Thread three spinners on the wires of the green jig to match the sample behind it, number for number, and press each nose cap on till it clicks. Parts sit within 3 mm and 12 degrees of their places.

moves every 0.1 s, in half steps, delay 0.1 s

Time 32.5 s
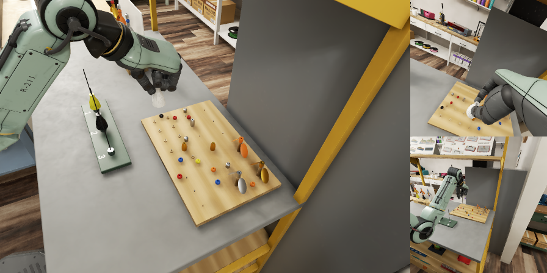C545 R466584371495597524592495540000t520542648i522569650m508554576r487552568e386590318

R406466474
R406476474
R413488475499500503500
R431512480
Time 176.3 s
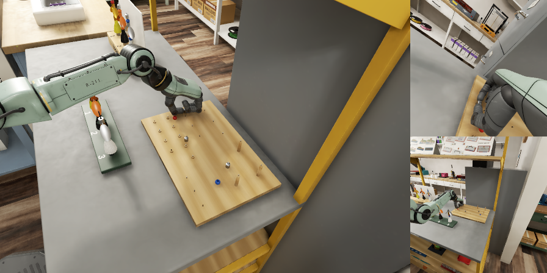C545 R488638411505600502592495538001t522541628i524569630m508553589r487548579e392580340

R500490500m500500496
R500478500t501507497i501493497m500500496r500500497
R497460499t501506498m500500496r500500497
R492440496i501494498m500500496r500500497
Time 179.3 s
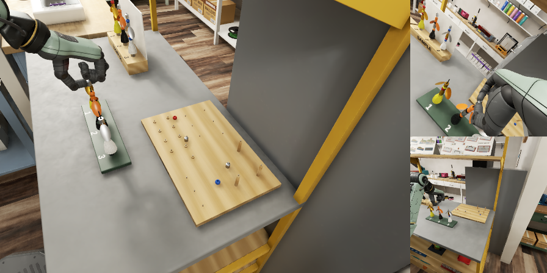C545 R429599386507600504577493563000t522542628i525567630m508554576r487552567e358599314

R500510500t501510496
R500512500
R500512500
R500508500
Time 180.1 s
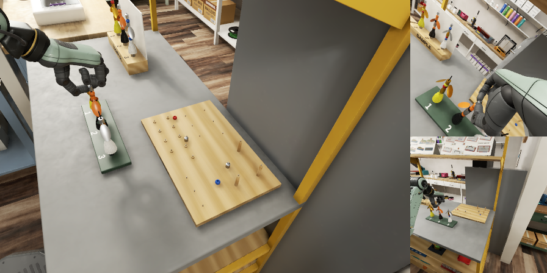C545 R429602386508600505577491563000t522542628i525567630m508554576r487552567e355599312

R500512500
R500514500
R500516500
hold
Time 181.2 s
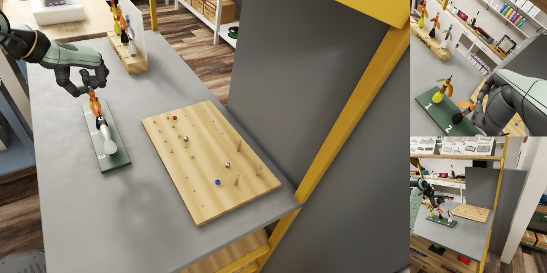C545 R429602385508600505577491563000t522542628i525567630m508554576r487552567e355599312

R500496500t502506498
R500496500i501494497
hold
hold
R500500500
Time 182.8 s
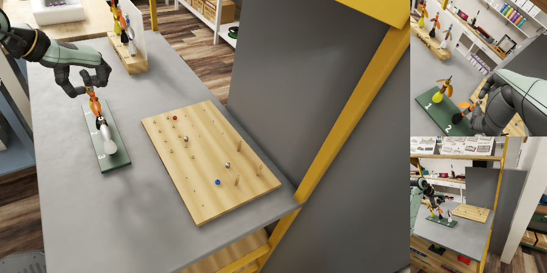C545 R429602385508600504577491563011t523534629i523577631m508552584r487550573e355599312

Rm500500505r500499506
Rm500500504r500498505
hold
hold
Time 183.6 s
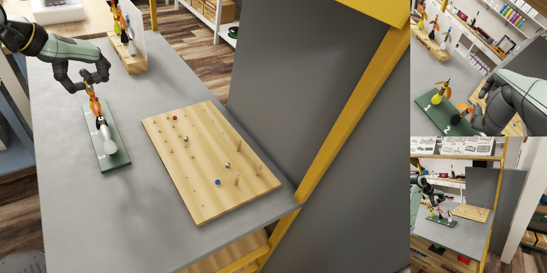C545 R431594386508600505576491564009t522536629i523577631m508552589r487548580e359598315

R555474517499496503500
R583514524497492503500
R590544526497492503500
R586558527499494503500
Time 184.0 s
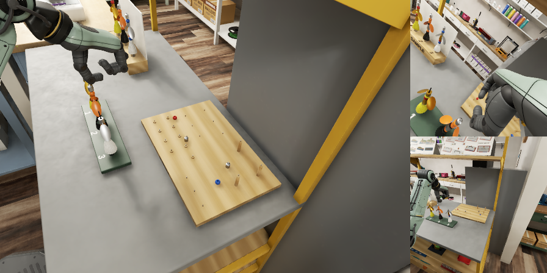C545 R445597391505600503574494567009t522536629i523577631m508552589r487548580e371595322

R581564525501494502500
R580566523500494500500
R578568523500494500500
R576568524500494500500
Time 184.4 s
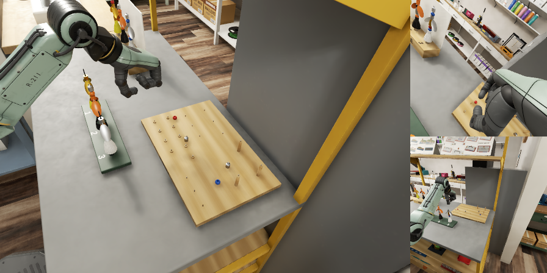C545 R463611396502600502570497571009t522536629i523577631m508552589r487548580e380591326

R576568522500494500500
R569566522502494499500
R557558516502496499500
R540550511
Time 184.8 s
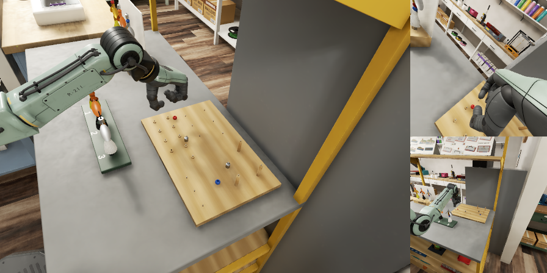C545 R478625401500600501567499574009t522536629i523577631m508552589r487548580e389586329

R522538507501500497500
R508526504
R500514500
R499506498499500498500
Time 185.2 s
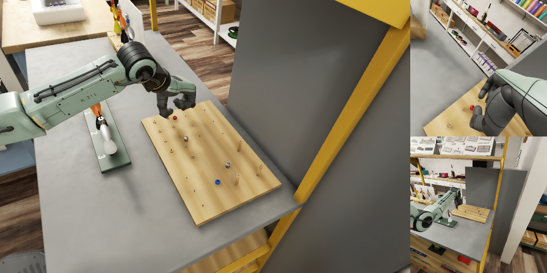C545 R481631402501600502567498574009t522536629i523577631m508552589r487548580e391585330

hold
hold
hold
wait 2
R500508500
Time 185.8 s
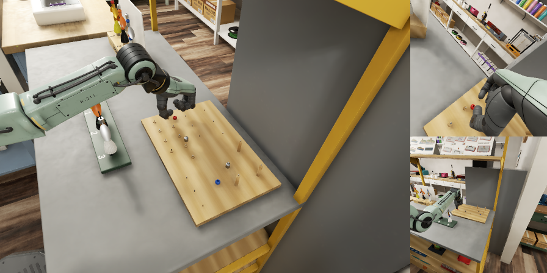C545 R481631402502600501567498574009t522536629i523577631m508552589r487548580e391585330

R500518500
R498526501
R498528501
R500524500
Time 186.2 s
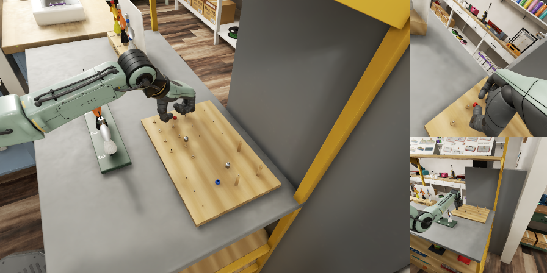C545 R481637402501600501567498574009t522536629i523577631m508552589r487548580e390585330

R500518500t500501500i500498500
R500510500t500504500i501495500
R500506500i501495500
Ri501495500
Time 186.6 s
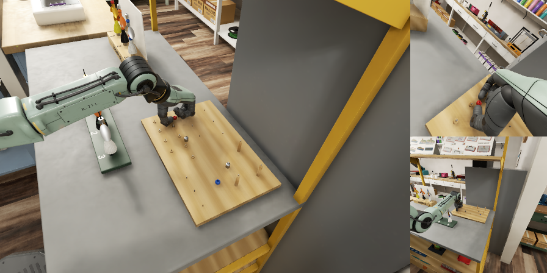C545 R481639402502600501567498574004t522539629i524573631m508552589r487548580e390585330

Rt500502500i500495500
Ri500495500
Rt500503500i500498500
Rt500500499i500499499
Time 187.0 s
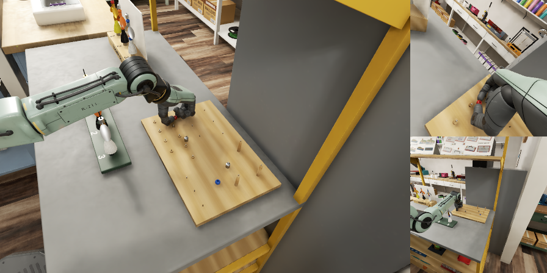C545 R481639402502600502567498574001t522541629i524570631m508552589r487548580e390585330

Rt501502498i501496498m500500497r500500497
Rt501504497i501494497m500499496r500500496
R499492498t501504498i501495498
R499478498t500503499i500497499m500500496r500500496
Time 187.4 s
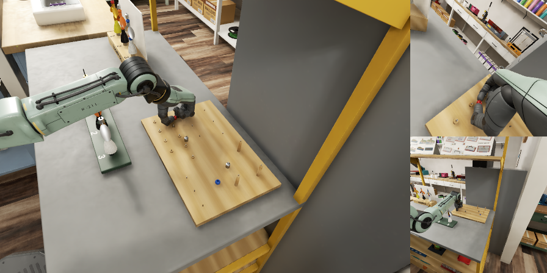C545 R481638401502600501567498574000t522541628i525568630m508551586r487548576e390585330

R498458501t500502500i500498500m500500496
R492440503500498500500m500500496r500500497
R476426504m500500497r500501497
R455418505501498502500t500503498i500497498m500501497
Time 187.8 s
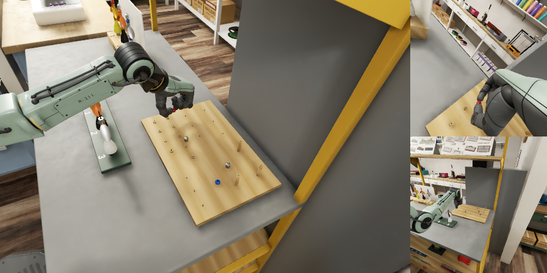C545 R477624402502600502566497575000t522541628i524568631m508552581r487549572e389586330

R434424506501496502500t501504498i501496498m500501497r500501497
R420434509m500501497
R414440509498496501500t501505498i501496498r500501498
R410446510i501495497m500501498r500501498
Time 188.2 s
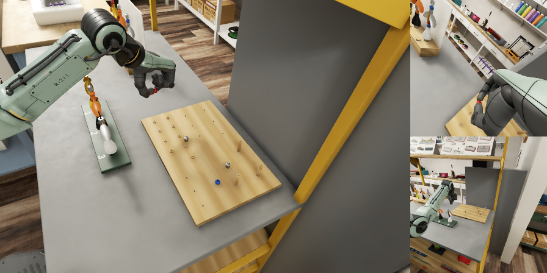C545 R460609404503600502564497577000t523541628i525567630m508553577r487550569e382589329

R406452510499496503500m500501498r500501498
R404454510499494503500t501507498i501494498r500501499
R404456510499494503500
R404458510499494503500
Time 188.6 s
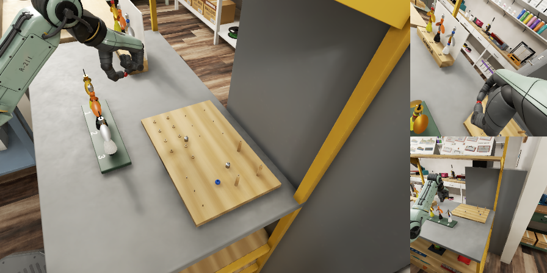C545 R441600405503600502562497578000t523542628i525567631m509554576r487551568e373592328

R404466510
R408476511499496503500
R422492508499496503500
R441506506499496503500
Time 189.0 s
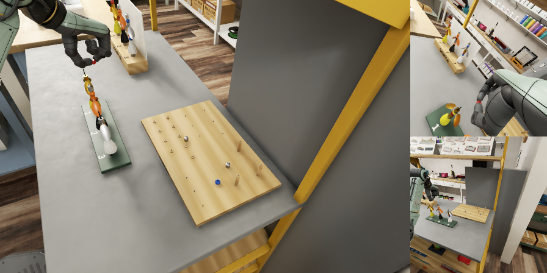C545 R422595407502600502560497580000t523542629i525567631m509554576r487551568e366594328

R465518504
R486520503
R496514501t500505498
Rt500503498i500497498
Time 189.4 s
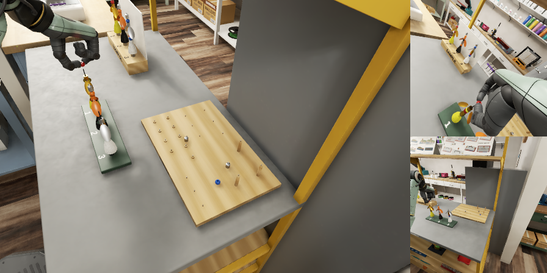C545 R417598408501600502559498581000t522542629i525567631m509554576r487551568e363596326

Rt500502499m500500502r500500501
Rr500500502
Rm500500503r500499502
Rr500499502
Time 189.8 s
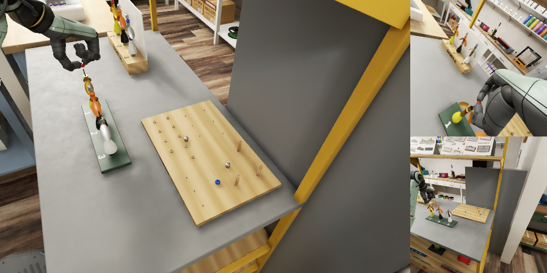C545 R417598408501600502559498581000t522541629i525567631m508554579r487550570e363596326

hold
hold
R498504501
R498508501
R498510501
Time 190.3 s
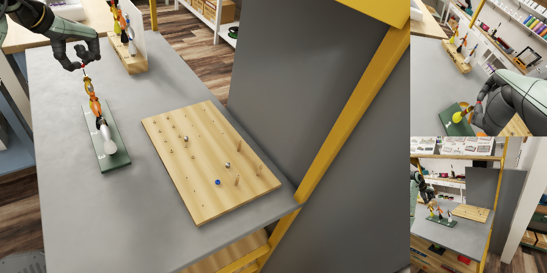C545 R417599408501600502559498581000t522541629i525567631m508554579r487550570e363596325

R500512500
R500514500
R500516500i500498499
R500520500t500501500i500499500
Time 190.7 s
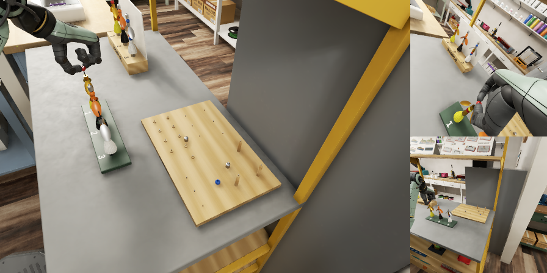C545 R417602408501600502559498581000t522541629i525567631m508554579r487550570e362596324

R500522500t500499500i500501500
R500516500
R500508500t500499500i500501500
Rt500498500i500502500
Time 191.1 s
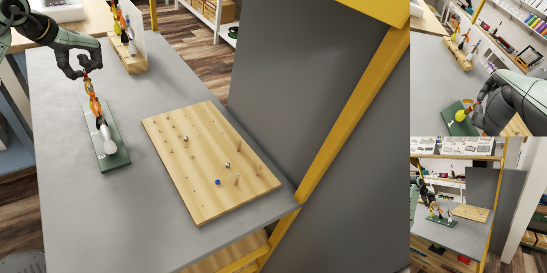C545 R417605408501600502559498581002t522540629i525569631m508554579r487550570e360597322

Rt500496500i499504500
Rt500493500i499508500m500499504r500499503
Rt500496500m500499506r500499506
Rt500499500m499500507r500499506
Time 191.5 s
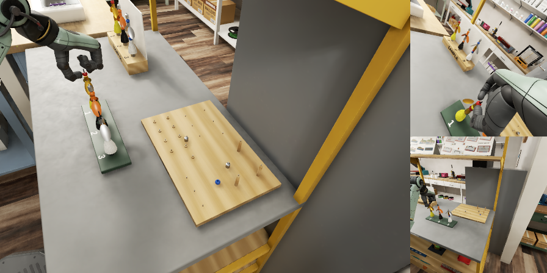C545 R417606408501600502559498581010t522534629i524576631m508553583r487549573e360597322

R500498500m499500506r500499505
R500486500t500501500r500499503
R500472500r500500502
R503450497m500500502
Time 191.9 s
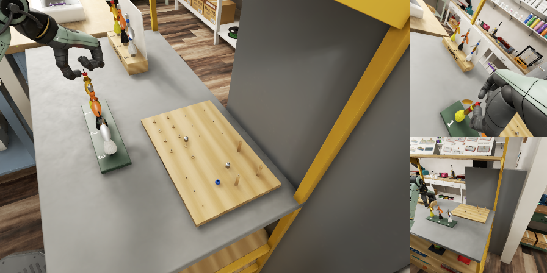C545 R417603408501600502559498581010t522536629i524577631m508553588r487548579e361596324

R511432494500504500500r500500501
R529424481500514500500
R549430466498524501500
R564456454498530501500
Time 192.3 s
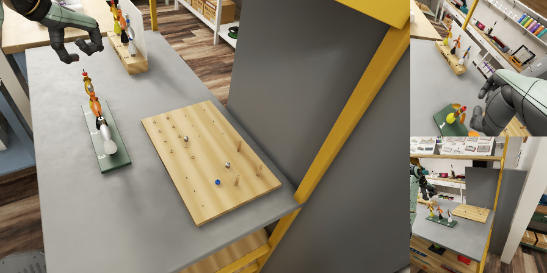C545 R425586403502600502569497572010t522536629i524577631m508552590r487548580e369593331

R573484449500534500500
R578504445500536500500
R576516446498536501500
R574526446498536501500
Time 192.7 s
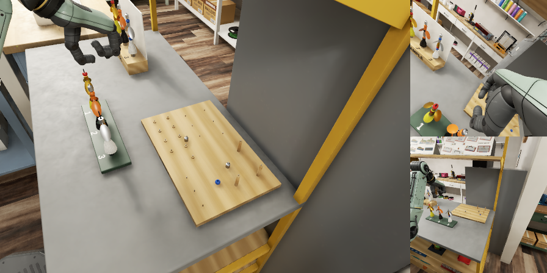C545 R440587392501600502584498554010t522536629i524577631m508552590r487548580e374592329

R576532446499536498500
R576536446499536498500
R576538446499536498500
R575540448499536498500
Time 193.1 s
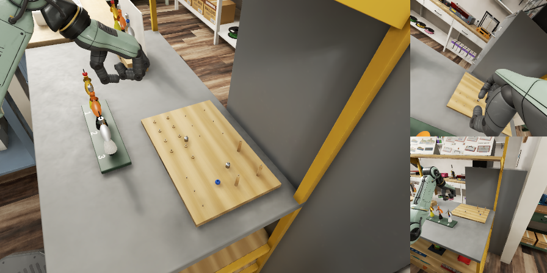C545 R456594380501600501595499530010t522536629i524577631m508552590r487548580e376592326

R575544448499536498500
R574544446499534496500
R576546446499534496500
R576546446499536498500
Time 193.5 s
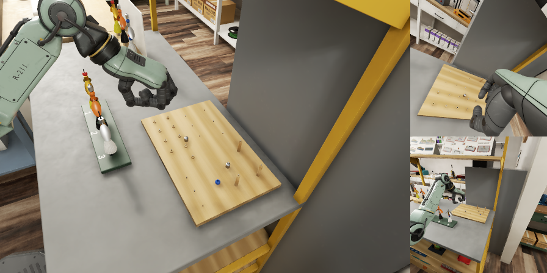C545 R473604369501600501600499504010t522536629i524577631m508552590r487548580e380591323

R574546446499536498500
R575546448499536498500
R575548448497536499500
R575548448499536498500
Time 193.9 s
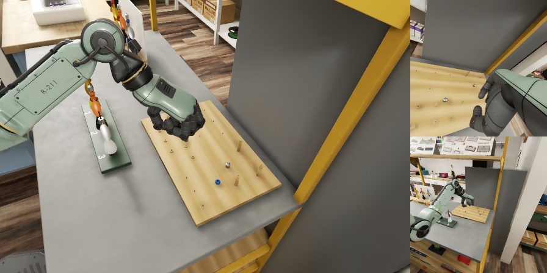C545 R490614357501600500597499476010t522536629i524577631m508552590r487548580e388588323

R575548448499536496500
R573546449499534496500
R568544453499532498500
R556540459499528498500
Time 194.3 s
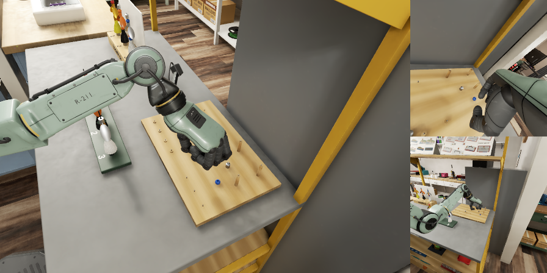C545 R507625345501600500586499450010t522536629i524577631m508552590r487548580e398582324

R543536470499520498500
R526530483499512498500
R511522494
R502514499499502498500
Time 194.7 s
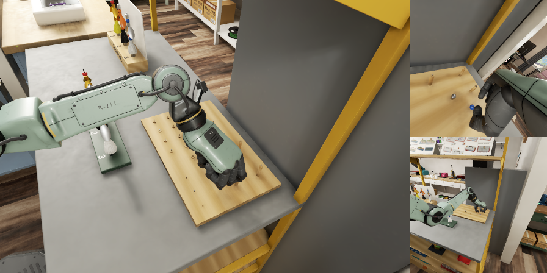C545 R512631341501600499582499443010t522536629i524577631m508552590r487548580e404578324

hold
R498500501499500498500
hold
R500500500
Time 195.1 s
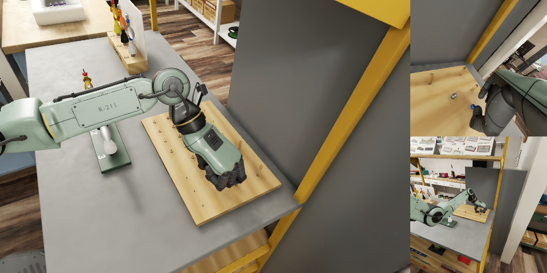C545 R512631341502600499582498443010t522536629i524577631m508552590r487548580e403579324

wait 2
R500508500
R499518498
R499526498
R499530498
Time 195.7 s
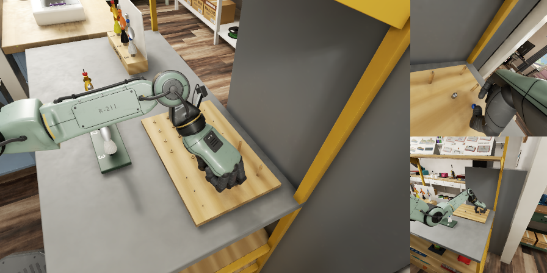C545 R512635341502600499582498443010t522536629i524577631m508552590r487548580e404579324

R500524500
R498518501t500501500i500498500
R498510501t500505500i500495500
R500506500i500495500
